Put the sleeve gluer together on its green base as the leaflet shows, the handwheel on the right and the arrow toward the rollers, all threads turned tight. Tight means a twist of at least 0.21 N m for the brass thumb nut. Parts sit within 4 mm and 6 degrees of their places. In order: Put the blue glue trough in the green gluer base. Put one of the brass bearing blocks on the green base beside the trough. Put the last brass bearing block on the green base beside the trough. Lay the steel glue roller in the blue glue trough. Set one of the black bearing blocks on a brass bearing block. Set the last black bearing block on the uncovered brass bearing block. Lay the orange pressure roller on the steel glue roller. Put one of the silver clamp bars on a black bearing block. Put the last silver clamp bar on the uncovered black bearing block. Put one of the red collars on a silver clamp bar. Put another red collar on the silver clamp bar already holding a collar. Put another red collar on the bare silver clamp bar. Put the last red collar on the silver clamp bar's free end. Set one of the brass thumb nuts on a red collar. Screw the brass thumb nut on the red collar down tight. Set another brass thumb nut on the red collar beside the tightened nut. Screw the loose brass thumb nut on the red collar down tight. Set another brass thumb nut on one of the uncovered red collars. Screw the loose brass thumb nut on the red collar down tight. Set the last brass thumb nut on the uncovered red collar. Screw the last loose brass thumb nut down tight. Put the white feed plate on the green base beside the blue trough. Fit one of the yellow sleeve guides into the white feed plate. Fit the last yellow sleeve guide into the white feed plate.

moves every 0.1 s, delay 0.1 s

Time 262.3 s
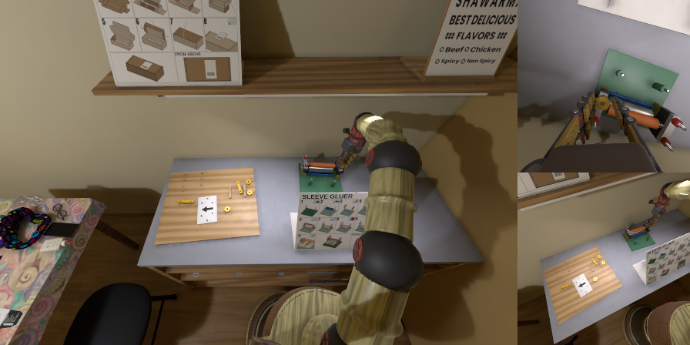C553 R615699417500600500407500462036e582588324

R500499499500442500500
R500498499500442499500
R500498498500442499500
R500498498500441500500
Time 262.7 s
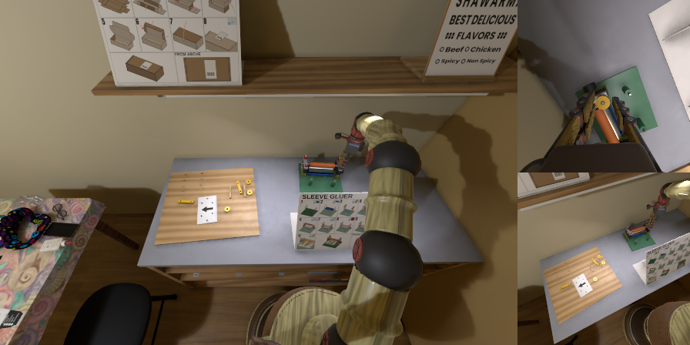C553 R615699417500600500465500406036e582588324

R500498499500441500500
R500498499500442500500
R500498499500442500500
R500498498500442500500
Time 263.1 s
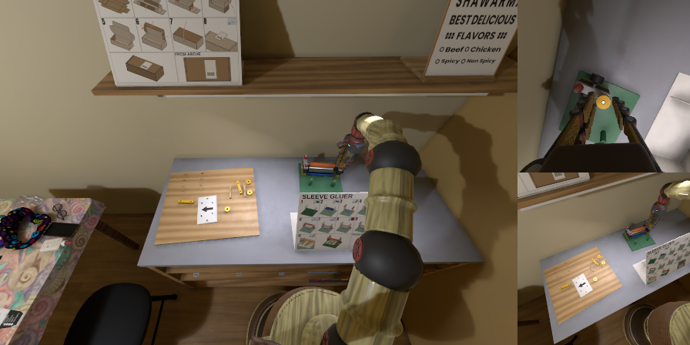C553 R615699417500600500545500411036e583588324

R500498498500442499500
R500498499500442499500
R499498499500441500500
R500499499500441500500
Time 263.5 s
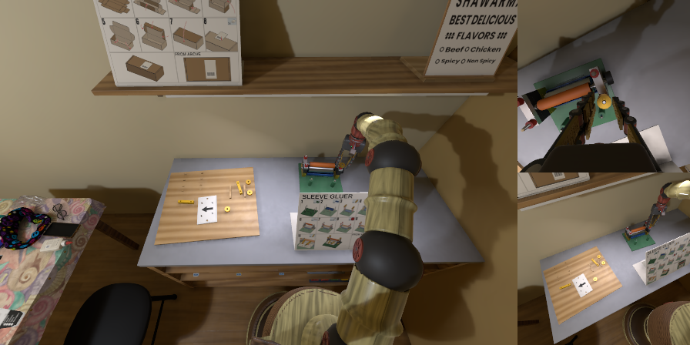C553 R615699417500600500596500472036e583588324

R500499499500442500500
R500498498500442499500
R500498498500442499500
R500497498500441500500
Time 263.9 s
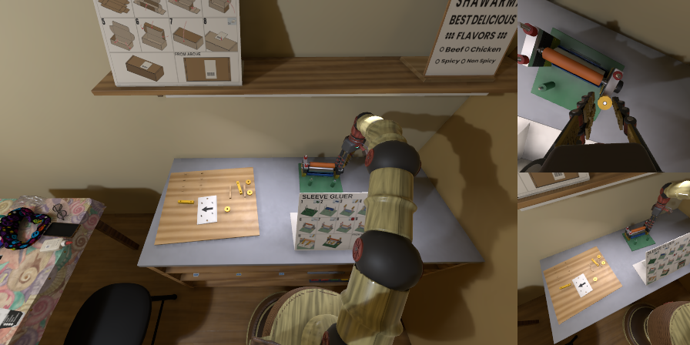C553 R615700417500600499586500551036e583588324

R500498499500441500500
R500499499500442500500
R500499499500442500500
R500498499500442500500
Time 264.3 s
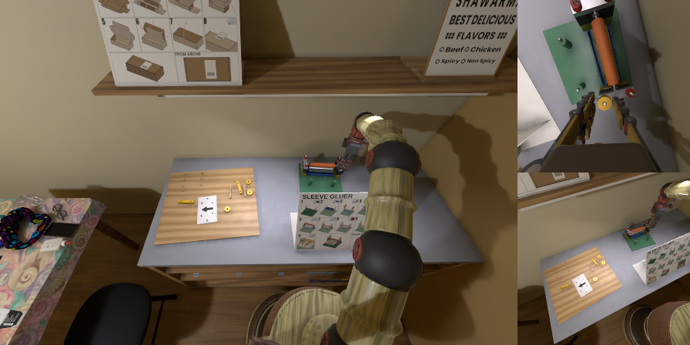C553 R615700417500600499521501598036e583589325

R500497498501441500500
R499498498501441499500
R500498498501442499500
R499498499500454500500
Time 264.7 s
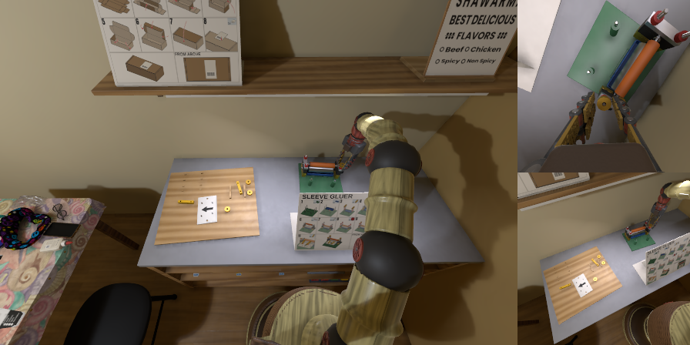C553 R615699417500600500442500581036e583588324

R500499499500476500500
R500499499500493500500
hold
R500497498500500500464
